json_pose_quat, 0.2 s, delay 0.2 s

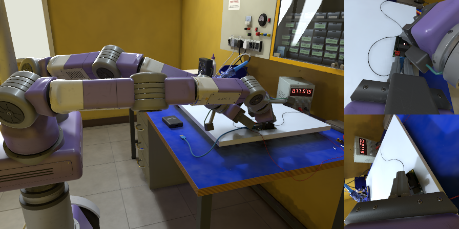R 794 -185 90, 71 37 -60, -24 -68 -70, 0. L 708 -178 81, 81 -5 -59, -5 -100 0, 12. Camera 198 -883 419, 29 89 -35, 95 -31 0
{"right": {"position": [0.794, -0.185, 0.090], "rotation": [0.310, -0.857, 0.255, -0.324], "gripper": 0.000}, "left": {"position": [0.708, -0.178, 0.081], "rotation": [0.014, 0.892, -0.022, 0.452], "gripper": 0.012}}

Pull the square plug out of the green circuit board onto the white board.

{"right": {"position": [0.792, -0.187, 0.073], "rotation": [0.296, -0.866, 0.256, -0.312]}, "left": {"position": [0.692, -0.177, 0.081], "rotation": [0.011, 0.895, -0.022, 0.446], "gripper": 0.000}}
